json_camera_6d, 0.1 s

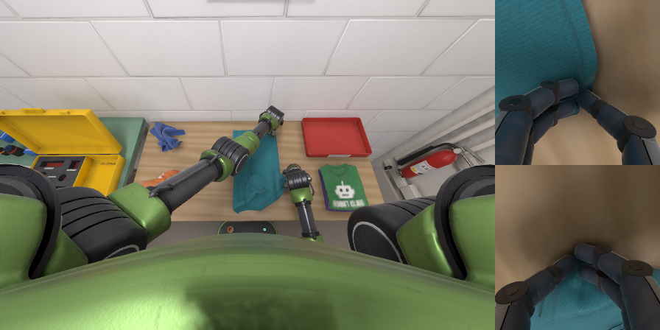R 207 87 859, 0 40 92, -26 89 -38, 0, tips 0 -10 146, 12 6 147, -12 8 146. L 150 -191 982, 0 40 92, 44 -82 36, 0, tips 0 8 146, 12 -8 147, -12 -8 147. Base. Head 0 66. Camera 839, 0 -40 -91
{"right": {"position": [0.207, 0.087, 0.859], "rotation": [0.966, 0.237, -0.101, -0.257, 0.887, -0.383], "gripper": 0.000, "thumb": [0.000, -0.010, 0.146], "index": [0.012, 0.006, 0.147], "middle": [-0.012, 0.008, 0.146]}, "left": {"position": [0.150, -0.191, 0.982], "rotation": [-0.898, -0.403, 0.174, 0.439, -0.825, 0.356], "gripper": 0.000, "thumb": [0.000, 0.008, 0.146], "index": [0.012, -0.008, 0.147], "middle": [-0.012, -0.008, 0.147]}, "base": [0.000, 0.000, 0.000], "head": [0.001, 1.153]}

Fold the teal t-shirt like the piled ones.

{"right": {"position": [0.207, 0.090, 0.861], "rotation": [0.966, 0.236, -0.102, -0.257, 0.886, -0.386], "gripper": 0.000, "thumb": [0.000, -0.009, 0.146], "index": [0.012, 0.000, 0.147], "middle": [-0.012, 0.005, 0.146]}, "left": {"position": [0.149, -0.187, 0.984], "rotation": [-0.899, -0.403, 0.174, 0.439, -0.823, 0.361], "gripper": 0.000, "thumb": [0.000, 0.007, 0.145], "index": [0.012, -0.002, 0.147], "middle": [-0.012, -0.002, 0.147]}, "base": [0.000, 0.000, 0.000], "head": [0.002, 1.153]}
